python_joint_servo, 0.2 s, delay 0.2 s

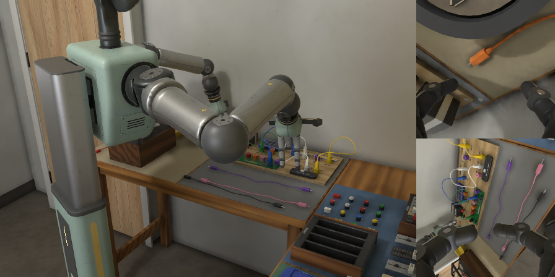R joints 104 101 -97 130 -51 8 -101, 478 -346 285, 56 44 -70, -49 -52 -71, 16, tips 0 -18 129, 23 102 129, 0 16 131, -23 101 131. L joints 81 34 -103 53 -57 11 -3, 697 300 41, 18 -19 -96, 44 89 -9, 75, tips 0 53 145, 23 -102 129, 0 -40 143, -23 -103 129. Torso joints 778. Base. Camera -465 -1261 849, 52 75 -40, 82 -57 -3
right.servo_j([1.815, 1.760, -1.701, 2.268, -0.897, 0.136, -1.766])
right.gripper.move(0.016)
right.move_thumb(0.000, -0.018, 0.129)
right.move_index(0.023, 0.102, 0.129)
right.move_middle(0.000, 0.016, 0.131)
right.move_ring(-0.023, 0.101, 0.131)
left.servo_j([1.413, 0.595, -1.793, 0.931, -0.997, 0.189, -0.055])
left.gripper.move(0.075)
left.move_thumb(0.000, 0.053, 0.145)
left.move_index(0.023, -0.102, 0.129)
left.move_middle(0.000, -0.040, 0.143)
left.move_ring(-0.023, -0.103, 0.129)
torso.move(0.778)
base.move(0.000, 0.000, 0.000)

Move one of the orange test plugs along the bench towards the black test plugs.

right.move_middle(0.000, 0.017, 0.131)
right.move_ring(-0.023, 0.103, 0.128)
left.servo_j([1.412, 0.597, -1.791, 0.935, -0.993, 0.187, -0.054])
left.gripper.move(0.046)
left.move_thumb(0.000, 0.038, 0.136)
left.move_middle(0.000, -0.023, 0.131)
left.move_ring(-0.023, -0.104, 0.128)
